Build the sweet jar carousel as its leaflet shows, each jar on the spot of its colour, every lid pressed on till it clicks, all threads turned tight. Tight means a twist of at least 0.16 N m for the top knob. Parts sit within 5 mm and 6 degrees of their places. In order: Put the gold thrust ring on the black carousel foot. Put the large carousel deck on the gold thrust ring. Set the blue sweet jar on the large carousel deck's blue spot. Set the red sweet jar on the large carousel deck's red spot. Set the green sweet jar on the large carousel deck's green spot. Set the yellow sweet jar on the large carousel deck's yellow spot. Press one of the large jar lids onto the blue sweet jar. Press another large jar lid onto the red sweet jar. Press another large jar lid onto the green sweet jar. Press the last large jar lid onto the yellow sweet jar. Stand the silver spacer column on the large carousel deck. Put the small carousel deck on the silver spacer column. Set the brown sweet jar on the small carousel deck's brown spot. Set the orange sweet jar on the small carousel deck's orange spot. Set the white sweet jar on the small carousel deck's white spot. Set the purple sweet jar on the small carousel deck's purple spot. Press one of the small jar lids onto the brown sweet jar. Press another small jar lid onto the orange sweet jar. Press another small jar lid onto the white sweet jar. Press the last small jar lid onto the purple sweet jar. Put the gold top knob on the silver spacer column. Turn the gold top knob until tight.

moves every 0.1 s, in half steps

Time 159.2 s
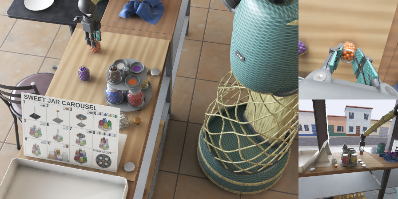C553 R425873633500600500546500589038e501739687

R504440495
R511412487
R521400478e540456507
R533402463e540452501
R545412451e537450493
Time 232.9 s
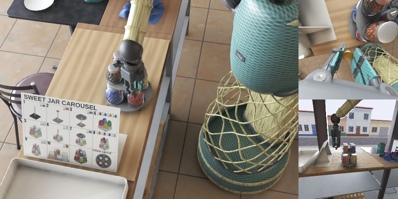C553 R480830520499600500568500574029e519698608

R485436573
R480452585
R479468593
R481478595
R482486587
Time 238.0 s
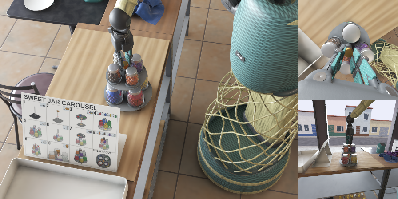C553 R470828558500600500592500539014e525693631

hold
R500502500
R500508500
R501516498
R501522498
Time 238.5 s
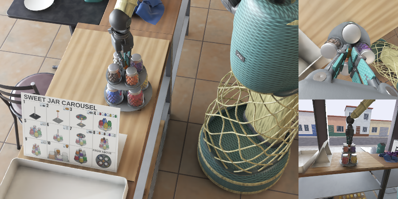C553 R469830558500600500592500539012e524693631

R502518501500514500500
R500518500500542500500
R500518500501570498500
R501518498501590498500
R501518498500602500500
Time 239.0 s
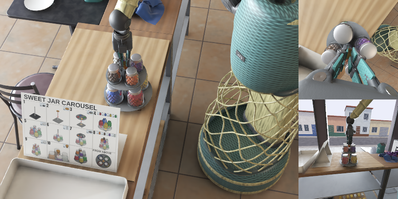C553 R470830558500600499600500494012e529690621

R501518498502606501500
R499518497503606499500
R499518497501606498500
R499518497500606500500
R498518499502606501500
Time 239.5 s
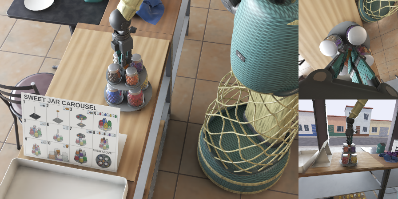C553 R470830558500600499551499414012e542686598

R498518499502606501500
R498518499500606500500
R496518499500606500500
R496518499500606500500
R496518499502602501500
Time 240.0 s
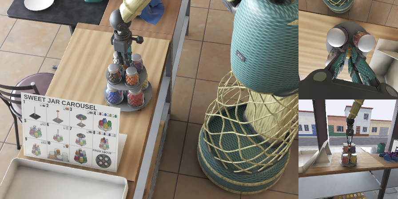C553 R470830558500600499457499410012e554689575

R498518499500596500500e517522438
R498518499500594500500e499512476
R498518499500592500500e490504498
R498518499500590500500e492508493
R496518499500584500500e491506495
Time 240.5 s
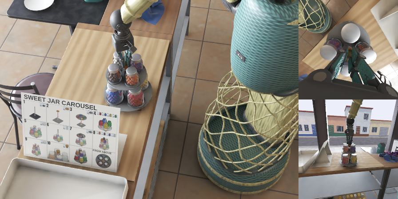C553 R470830558500600500403500474012e557691567

R496518499500572500500e487502506
R496518500500544500500e486502508
hold
R498518499500504500500
hold
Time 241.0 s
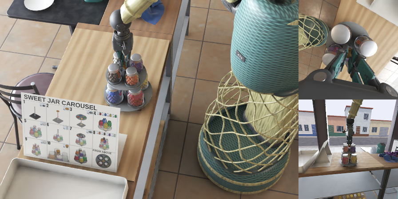C553 R470830558500600500400500509012e556691568

R498516499
R498506499
R498494499500496500500
R498492499500474500500
R500494500499446502500
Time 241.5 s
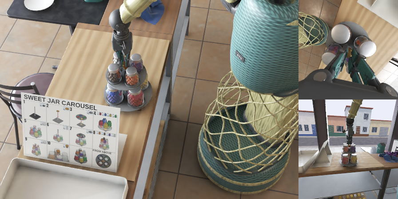C553 R470830557500600500400500501012e556690570

R501498503499420502500
R499500502500402500500
R500500500500394500500
R501500498500394500500
R501498498500394500500e452494591
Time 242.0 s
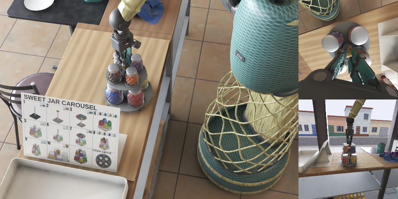C553 R470829558500600500436500423012e547686591

R500498500499394502500
R499500502499394502500
R502502501502396501500e451512588
R501500498502396501500
R500500500500394500500
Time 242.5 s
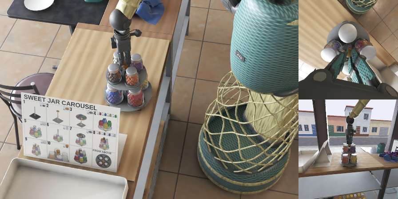C553 R470829557500600500530500405012e534688615

R500500500500394500500
R502500501500394500500
R501500498500394500500
R500500500500394500500
R500502500499394502500e449548577
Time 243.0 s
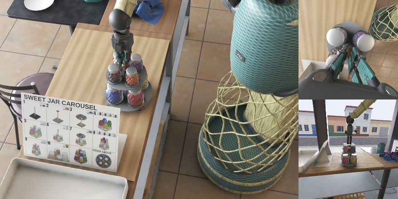C553 R470829558500600500597500474012e520697637

R500502500499394502500
R502500501500394500500
R503500499500394500500e453556561
R501500498500394500500
R500502500500396500500
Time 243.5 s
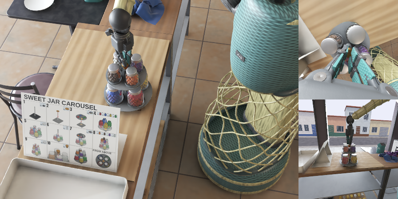C553 R470829558500600500574500568012e508711655

R500500500499408502500e470548540
R500500500499426502500
R502512501500456500500
R503522499500488500500
R501518498500524500500
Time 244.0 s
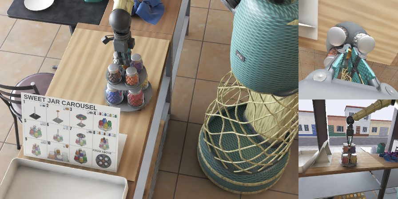C553 R470830558500600500528500596013e502719661

R501516498500556500500e509482476
R501516498501582498500e517468466
R499516497501600498500e527456452
R499516497501608498500
R499516497501610498500
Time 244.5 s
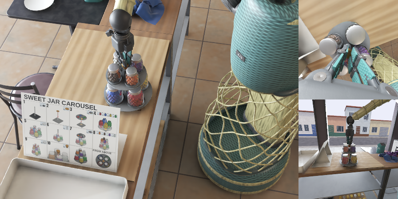C553 R470831558500600500585500552012e509709652

R497516497500610500500
R497516497500610500500e541450426
R496516499500610500500e540456423
R496516499501610498500e544458418
R496516499500610500500e547460411
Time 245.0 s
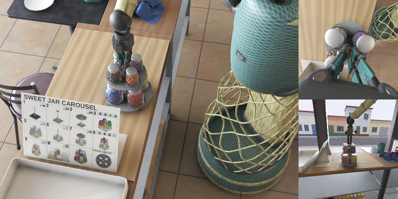C553 R470831558501600499590499456012e521696634

R496516499502610501500e548464409
R496516499502610501500e547470406
R496516500500610500500e547476405
R496516500500610500500e545480404
R496516500500610500500
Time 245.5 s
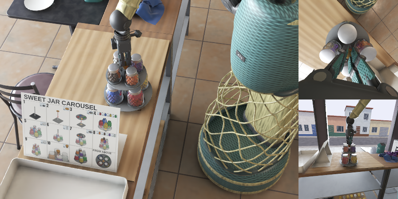C553 R470831557500600499511499401012e534688612

R497516501502610501500
R497516501502610501500
R497516501500610500500
R497516501500610500500
R497516501503610499500e536514405
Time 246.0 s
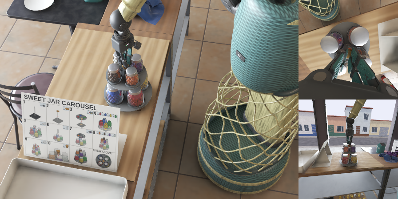C553 R470831557500600499422499437012e547686588

R497516501503608499500e535520408
R497516501500596500500e532522416
R499516502500578500500e525522428
R499516502502546501500e512516453
R499516502502518501500
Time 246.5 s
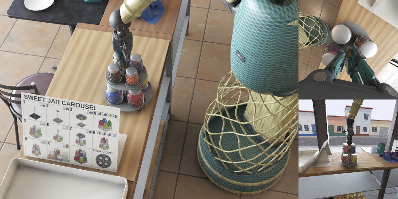C553 R470831557500600499400500507012e555690571

hold
hold
R497504501
R499494502502498501500
R499492502500474500500
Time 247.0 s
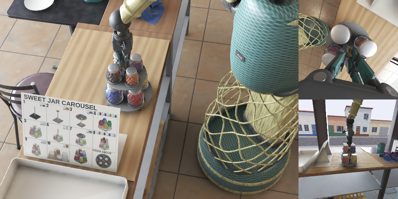C553 R470830558500600500400500507012e556690570

R500492500500444500500
R500496500499418502500
R498500499499402502500
R500500500500396500500
R500500500502394501500e452492591
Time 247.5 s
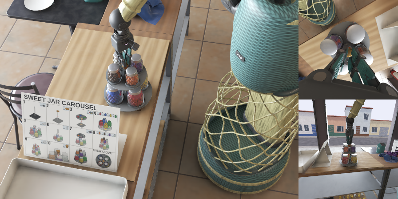C553 R470830558500600500423500436012e548686588

R500500500499394502500
R500500500500394500500
R502500501500394500500
R501500498500394500500
R501500498500394500500
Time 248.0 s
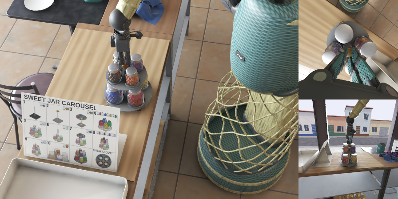C553 R470829558500600500513500401012e535687613

R500500500500394500500
R500500500499394502500e450530586
R500500500499394502500
R502500501500396500500
R503500499502396501500e447546576
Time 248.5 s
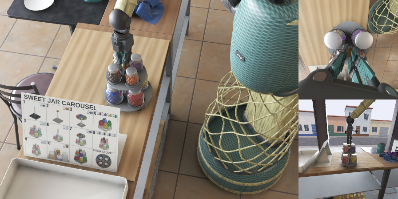C553 R470829558500600500590500457012e522695635

R501502498499394502500
R500502500500394500500
R502500501500394500500
R501500498500394500500
R500500500500394500500e458556553
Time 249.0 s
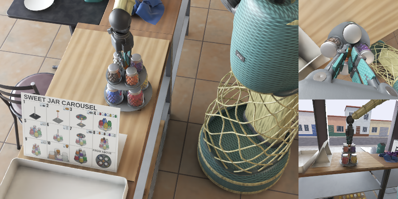C553 R470829557500600500585500553012e509709653

R500500500499396502500
R500502500499410502500
R503502499500428500500e475538527
R503512499500458500500
R500522500500490500500
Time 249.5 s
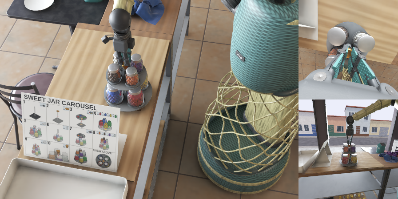C553 R470830558500600500528500596012e502720661

R501518498500528500500
R501516498500560500500e512478475
R501516498501584498500e519468467
R501516498501600498500e526456454
R501516498501608498500e532450444
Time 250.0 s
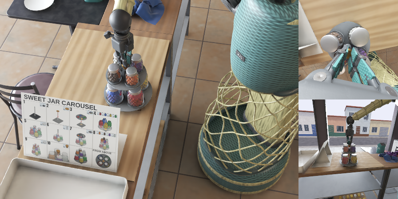C553 R470831558500600500575500566012e506712655

R499516497500610500500e536448439
R499516497500610500500
R497516497500610500500
R496516499501610498500
R496516499500610500500
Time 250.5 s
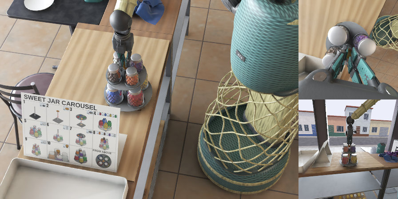C553 R470831558500600500596500473012e518698638

R496516499500610500500e545462417
R496516499500610500500e544468414
R496516500500610500500e546470408
R496516500500610500500e547474405
R496516500502610501500e545480404
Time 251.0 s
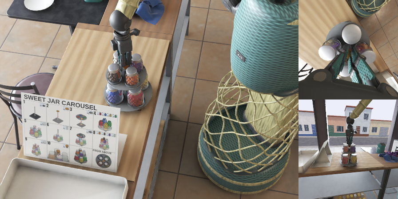C553 R470831557500600499529499404012e531689618

R496516500502610501500e545486404
R497516501500610500500e544490401
R497516501500610500500e544496401
R497516501502610501500e542502401
R497516501503610499500
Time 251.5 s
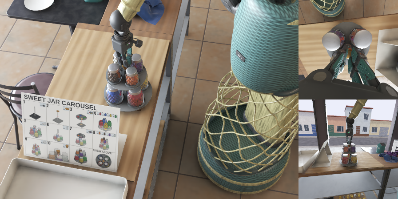C553 R470831557500600499435499424012e544686594

R497516501501610498500
R497516501500606500500
R497516501502594501500
R497516501502576501500
R499516502502544501500
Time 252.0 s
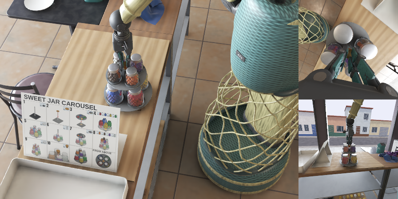C553 R470831557500600499400500501012e554689573

R499516502502518501500
hold
hold
R499504502
R499494502500496500500
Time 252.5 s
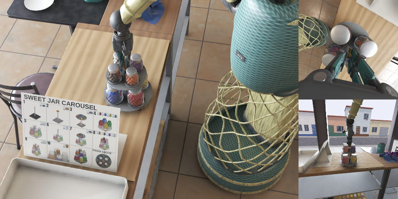C553 R470831557500600500400500509012e555690571

R499492502500472500500
R499492502500444500500
R499496502499418502500e467482575
R498500499499402502500
R500500500500396500500
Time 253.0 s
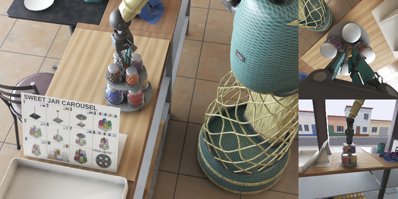C553 R470830558500600500412500452012e549686585

R500500500502394501500e453494589
R501500498499394502500
R500500500500394500500
R500500500500394500500
R501500498500394500500
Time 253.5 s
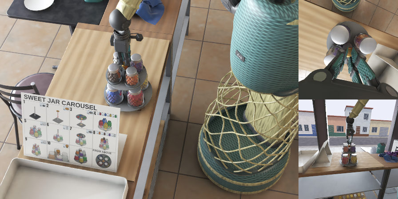C553 R470830558500600500493500400012e537686609

R503500499500394500500
R502500501499394502500e449526588
R500500500499394502500
R500500500500394500500
R501500498500396500500e448542579
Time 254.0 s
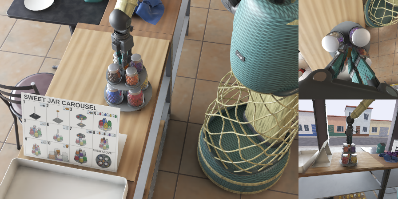C553 R470830558500600500580500440012e524694632

R501502498499396502500
R500502500499394502500e451550573
R502500501502394501500
R502500501502394501500
R501500498500394500500e456558560
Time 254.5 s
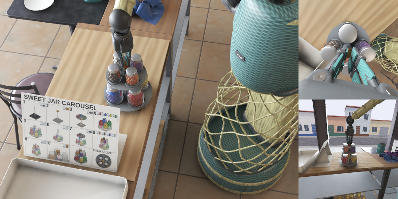C553 R470830558500600500594500535012e511706650

R500500500500394500500
R499500502500396500500
R500500500500410500500e470546538
R503502497499428502500
R503514499500458500500
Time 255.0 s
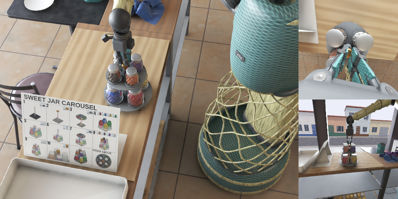C553 R470830558500600500533500594012e502720661

R501522498500490500500
R501518498500528500500
R501516498500558500500e510480478
R501516498501584498500e518468469
R499516497499602497500e525456456
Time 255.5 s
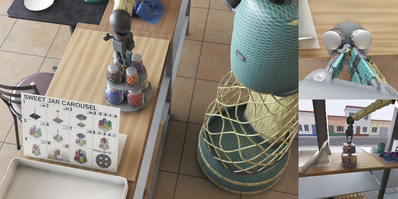C553 R470831558500600500560500580012e504716658

R499516497501608498500e532450446
R499516497500610500500e536448441
R496516499500610500500e538448435
R496516499500610500500e541448428
R496516499501610498500e543452422
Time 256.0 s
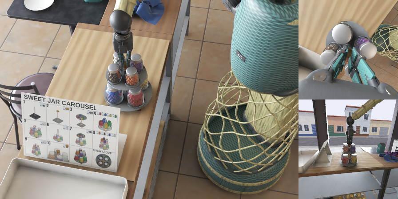C553 R470831558500600499600500493012e514702644

R496516499500610500500e544454418
R496516499500610500500
R496516499500610500500
R496516499502610501500
R496516500502610501500
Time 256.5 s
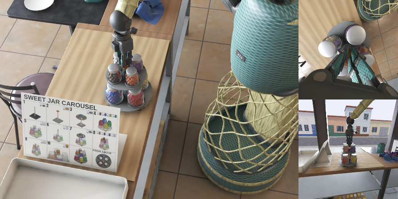C553 R470831557500600499547499412012e528691623

R496516500500610500500e543482409
R497516501500610500500e542488413
R497516503500610500500
R497516501502610501500
R497516501503610499500
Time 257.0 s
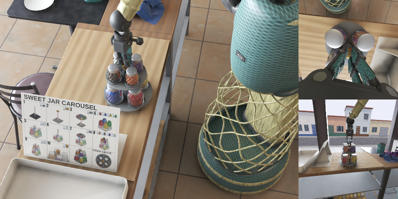C553 R470831557500600499451499413012e541686600

R497516501501610498500
R497516501500610500500
R499516502502606501500e536516407
R499516502502594501500
R497516501500576500500
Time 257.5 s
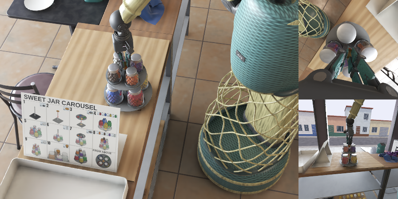C553 R470831557500600499401500489012e552688578

R497516501500544500500
R499516502502518501500
hold
hold
R499504502
